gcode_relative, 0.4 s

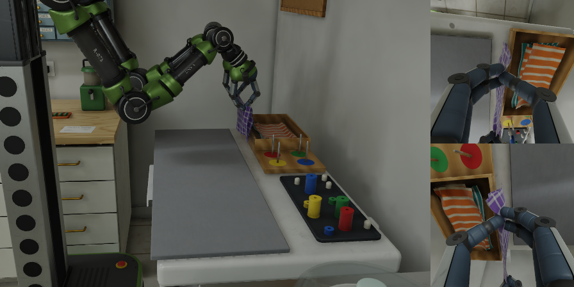R 617 -72 158, 9 0 -100, -100 -1 -9, 0, tips 0 -6 141, 12 6 144, -12 7 144. L 618 110 159, 9 0 -100, 100 1 9, 0, tips 0 4 140, 12 -6 144, -12 -6 144. Base. Camera 362 -1422 513, 11 94 -34, 99 -11 2

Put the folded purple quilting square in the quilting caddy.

T1 G91 G1 X43.4 Y-0.1 Z-15.1 A-0.1 B-2.1 C-0.4 S0.0
T2 G91 G1 X43.2 Y-0.7 Z-15.3 A-0.1 B-2.1 C0.0 S0.0
